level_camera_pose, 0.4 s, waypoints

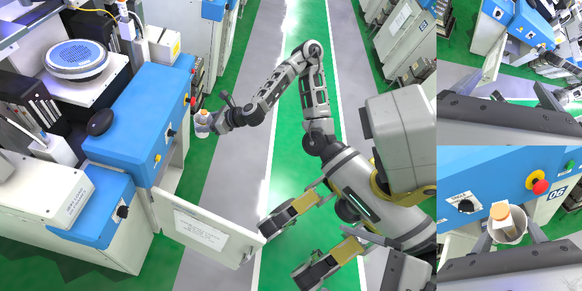R 17 639 572, -73 62 30, 39 0 92, 64. L 277 446 80, -56 62 55, 34 -43 84, 110. Camera 1436, 9 80 59, 99 -11 0
R504660393427562530539500592064 L569611270444562555534457584110

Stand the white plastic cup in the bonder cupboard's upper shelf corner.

R504669393427562530539500592057 L569620270
